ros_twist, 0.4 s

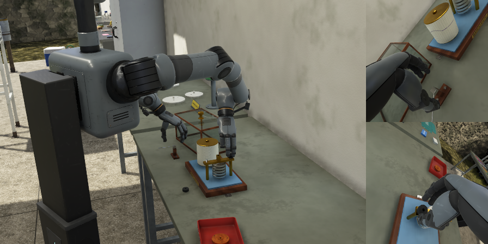R 538 -142 141, 0 0 -100, -73 -68 0, 30, tips 17 23 123, 26 70 125, 6 70 125, -13 40 66. L 548 225 92, 0 0 -100, -62 78 0, 64, tips 17 -6 124, 27 -87 125, 6 -87 124, -16 -87 121. Base. Camera -629 -1216 837, 61 71 -34, 74 -67 -6

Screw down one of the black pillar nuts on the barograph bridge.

right_twist: {linear: {x: 0.002, y: 0.001, z: 0.000}, angular: {x: 0.00, y: 0.00, z: 2.09}}
right_gripper: {position: 0.030}
right_thumb: {thumb_x: 0.000, thumb_y: 0.000, thumb_z: 0.000}
right_index: {index_x: 0.000, index_y: 0.000, index_z: 0.000}
right_middle: {middle_x: 0.000, middle_y: 0.000, middle_z: 0.000}
right_ring: {ring_x: 0.000, ring_y: 0.000, ring_z: 0.000}
left_twist: {linear: {x: 0.000, y: 0.000, z: 0.000}, angular: {x: 0.00, y: 0.00, z: 0.00}}
left_gripper: {position: 0.064}
left_thumb: {thumb_x: 0.000, thumb_y: 0.000, thumb_z: 0.000}
left_index: {index_x: 0.000, index_y: 0.000, index_z: 0.000}
left_middle: {middle_x: 0.000, middle_y: 0.000, middle_z: 0.000}
left_ring: {ring_x: 0.000, ring_y: 0.000, ring_z: 0.000}
cmd_vel: {linear: {x: 0.000, y: 0.000}, angular: {z: 0.000}}
